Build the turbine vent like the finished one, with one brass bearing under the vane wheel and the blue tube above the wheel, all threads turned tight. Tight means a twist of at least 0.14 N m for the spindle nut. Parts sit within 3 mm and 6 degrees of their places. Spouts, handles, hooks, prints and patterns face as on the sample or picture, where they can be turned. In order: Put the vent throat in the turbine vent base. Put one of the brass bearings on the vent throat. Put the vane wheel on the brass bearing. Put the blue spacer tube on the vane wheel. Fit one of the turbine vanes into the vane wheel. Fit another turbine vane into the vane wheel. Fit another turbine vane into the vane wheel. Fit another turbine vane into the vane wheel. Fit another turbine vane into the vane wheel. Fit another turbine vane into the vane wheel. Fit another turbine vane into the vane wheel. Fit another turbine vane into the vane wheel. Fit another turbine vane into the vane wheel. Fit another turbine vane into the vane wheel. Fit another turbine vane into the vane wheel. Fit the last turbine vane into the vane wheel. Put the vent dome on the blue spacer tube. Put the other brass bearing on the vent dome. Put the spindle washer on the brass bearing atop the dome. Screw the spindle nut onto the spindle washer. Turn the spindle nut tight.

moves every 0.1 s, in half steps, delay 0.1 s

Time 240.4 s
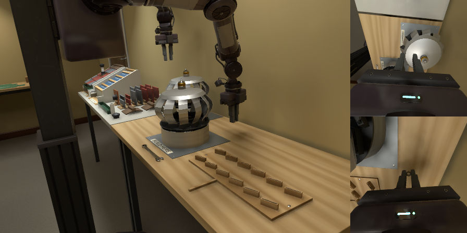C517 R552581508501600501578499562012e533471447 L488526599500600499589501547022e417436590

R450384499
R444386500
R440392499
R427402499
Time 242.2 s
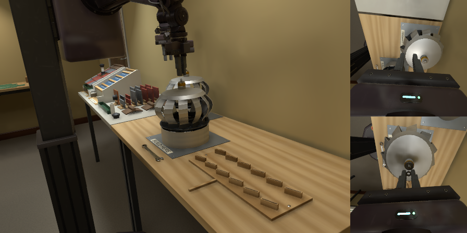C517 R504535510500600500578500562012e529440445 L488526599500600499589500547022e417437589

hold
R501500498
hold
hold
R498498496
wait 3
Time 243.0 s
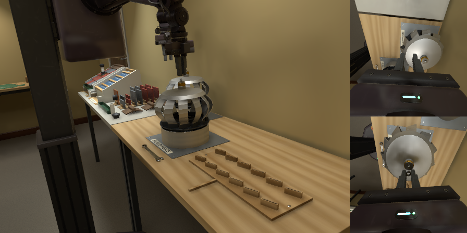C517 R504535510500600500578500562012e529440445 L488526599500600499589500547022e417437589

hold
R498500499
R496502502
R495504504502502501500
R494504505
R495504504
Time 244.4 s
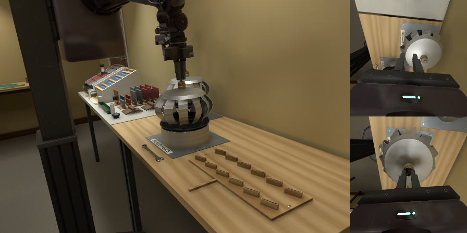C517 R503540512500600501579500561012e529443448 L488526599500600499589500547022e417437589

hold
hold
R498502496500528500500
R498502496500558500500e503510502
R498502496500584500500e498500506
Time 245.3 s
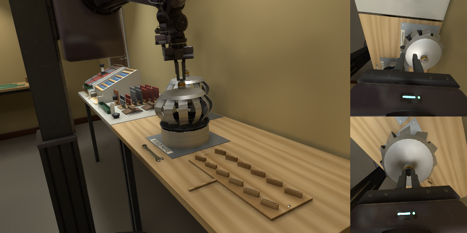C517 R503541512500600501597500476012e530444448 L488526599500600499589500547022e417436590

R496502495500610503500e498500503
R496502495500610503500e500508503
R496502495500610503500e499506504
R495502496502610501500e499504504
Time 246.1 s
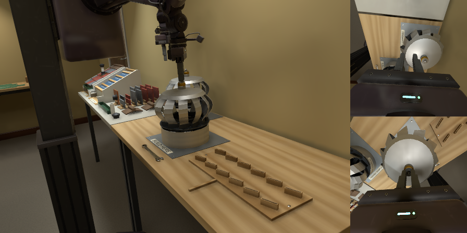C517 R503541512501600501466501406012e530444448 L488526599500600499589500547022e417436590

R497502498500610503500e500500500
R497502498502610501500e500502500
R497502498502610501500e502508501
R497502498502610501500e502504501
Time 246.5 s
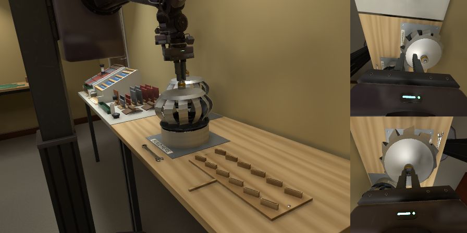C517 R503541512501600501407501462012e530444448 L488526599500600499588500547022e417437589

R497502498502606501500
R498502499502592501500e506518499
R498502499502572501500
R498502499502540501500
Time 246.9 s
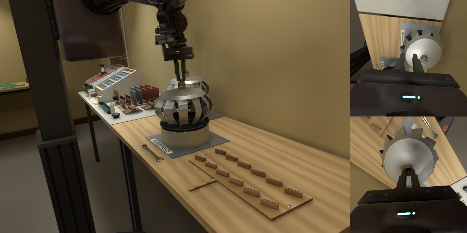C517 R503541512501600500406501534012e530446448 L488526599500600500588500547022e417436590

hold
R498502499502502501500
hold
R500498497500500500500
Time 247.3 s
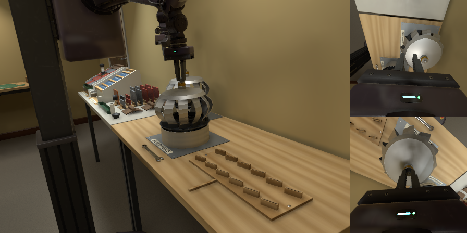C517 R503541512500600500411500545012e530447448 L488526599500600499589500547022e417436590

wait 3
R500500497500500500510
R500500497500500500509
hold
hold
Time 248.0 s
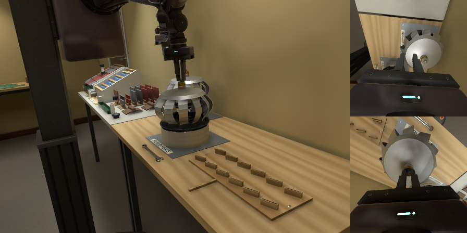C517 R503541512500600500411500545019e531447448 L488526599500600500589500547022e417436590

R500498497500498500500
R497498498502472501500e489476507
R497500498502436501500e485460506
R497500498501412498500
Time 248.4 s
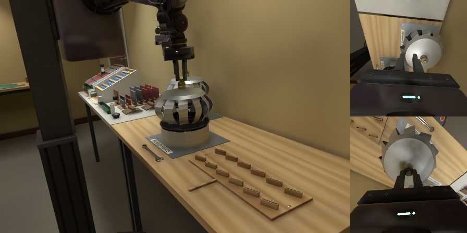C517 R503541512500600500405500530021e529442449 L488526599500600499589501547022e417436590

R500500497501398498500
R500498497500392500500
R500498497500392500500
R500498497501392498500
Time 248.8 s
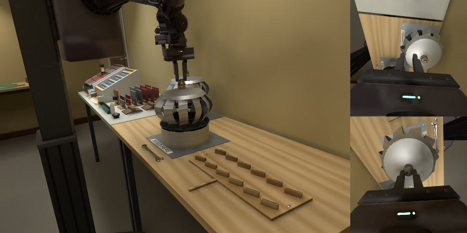C517 R503541512500600501411500455021e527438450 L488526599500600499589500547022e417437589

R498500496501390498500
R497498498500390497500e480470512
R500498497500392497500
R500498497500392500500
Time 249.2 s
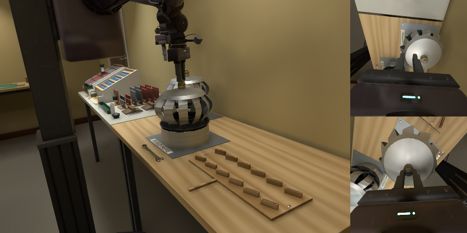C517 R503541512501600501474501403021e523431451 L488526599500600500589500547022e417436590

R500498497500390500500e477470510
R500498497500390500500
R498498496501392498500
R498498496501392498500e473474512
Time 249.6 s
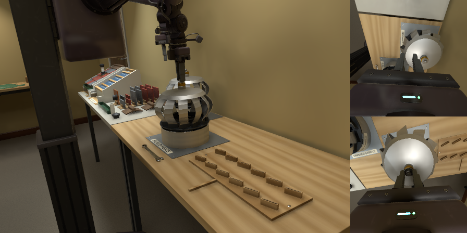C517 R503541512500600501554501416021e518425453 L488526599500600499589500547022e417436590

R500498497498390499500
R500498497500390500500
R498498499501392498500e471476515
R498500496501392498500
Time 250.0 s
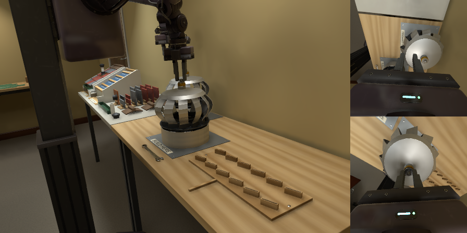C517 R503541512500600501599500484021e511419456 L488526599500600499589500547022e417436590

R500500497500390500500e483490509
R500498497500390500500e496500505
R500498497500392500500e502504501
R500498497500392500500e503504502
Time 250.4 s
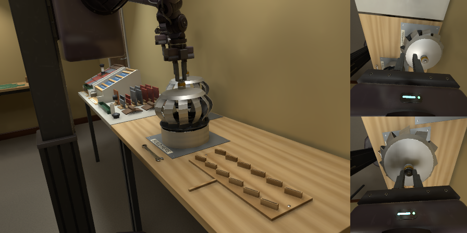C517 R503541512500600501578499563021e509417457 L488526599500600499589500547022e417436590

R500498497501392498500e500504503
R498498496501400498500e500504503
R498500496500412500500e500504503
R498498499500444500500
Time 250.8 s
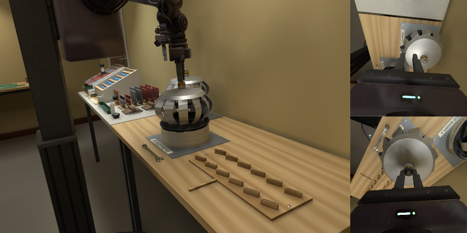C517 R503541512500600501511499599021e509417456 L488526599500600500589500547022e417436589

R500498497500478500500
hold
R500500497500500500479
hold
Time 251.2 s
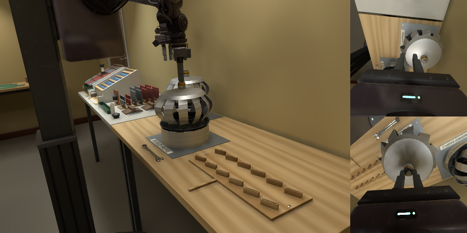C517 R503541512500600501494499600021e508417457 L488526599500600499588500547022e417437589

R498498496
R498498496
hold
hold
R500498497500504500500
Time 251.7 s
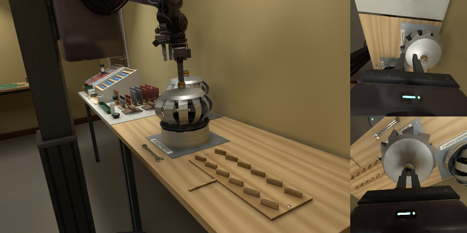C517 R503541512500600501494499600012e508417457 L488526599500600499589500547022e417436590

R500500497500530500500
R500500497500564500500
R500500497500590500500
R500500497500604500500
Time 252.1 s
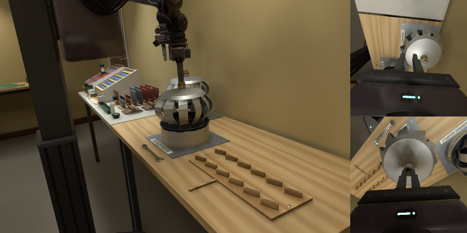C517 R503541512500600501527499596012e512420455 L488526599500600499589500547022e417436590

R500500497500608500500
R498500496502608501500
R498500496502610501500
R498500496502610501500e522528494
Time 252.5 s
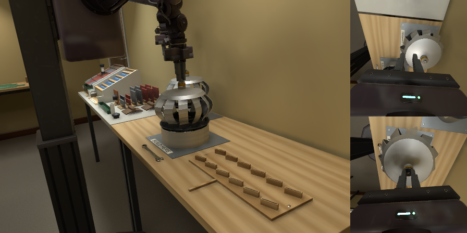C517 R503541512500600501589499545012e519426452 L488526600500600499589500547022e417437590

R498500496502608501500
R498500496500608503500
R498500496500610503500
R498500496500610503500
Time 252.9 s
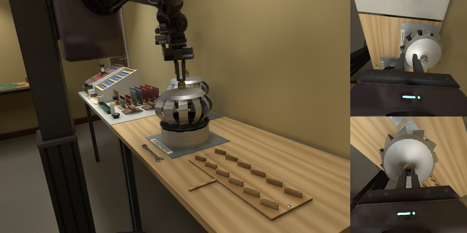C517 R503541512500600501593500465012e524433451 L488526600500600499588500547022e417436590

R498500496502608501500e515528497
R498500496502608501500
R498500496500610503500
R497500498500610503500
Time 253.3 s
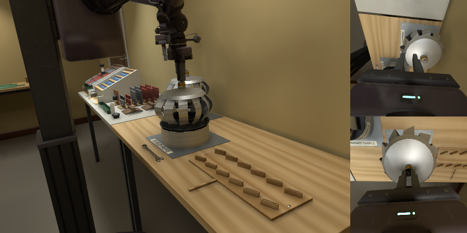C517 R503541512501600501536501407012e528439449 L488526599500600499589500547022e417436590

R497500498500608503500e510528500
R497500498500608503500
R497500498500610500500e506516499
R497500498500610500500e500504503
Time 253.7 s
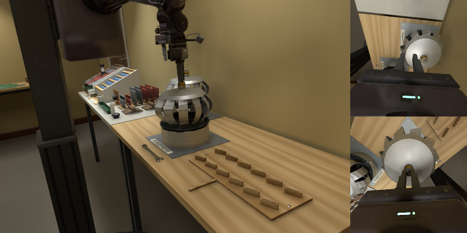C517 R503541512500600501455501410012e530444448 L488526599500600500589500547022e417436590

R497500498502610501500e499500502
R497500498502610501500e499498502
R497500498500608503500e502506501
R497500498500608503500e500498500
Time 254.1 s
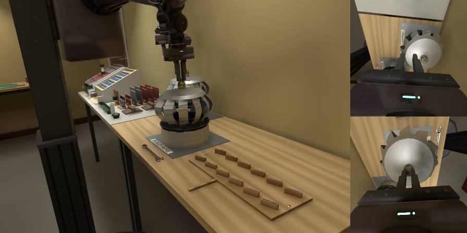C517 R503541512501600500404501474012e530444449 L488526599500600499589500547022e417436590

R497500498502602501500
R498500499502590501500
R498500499502558501500e505512496
hold
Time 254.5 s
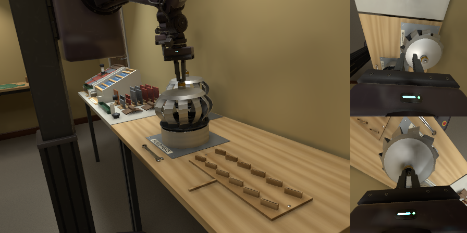C517 R503541512500600500410500543012e530446448 L488526599500600499589500547022e417436590

hold
hold
R498500499500500500510
R498500499500500500509
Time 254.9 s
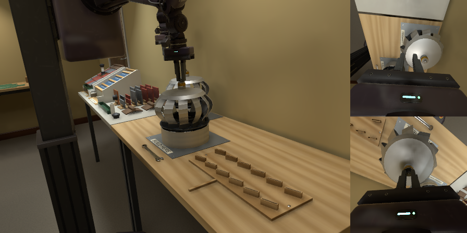C517 R503541512500600500412500547012e530446449 L488526599500600500589500547022e417437590

hold
hold
hold
hold
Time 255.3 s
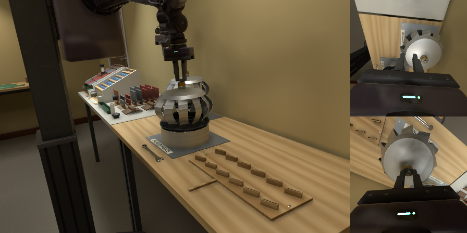C517 R503541512500600500411500547021e530446449 L488526600500600499588500547022e417437590

R499498494502488501500
R499498494500456500500
R500498497501424498500
R498498499501404498500e489476507
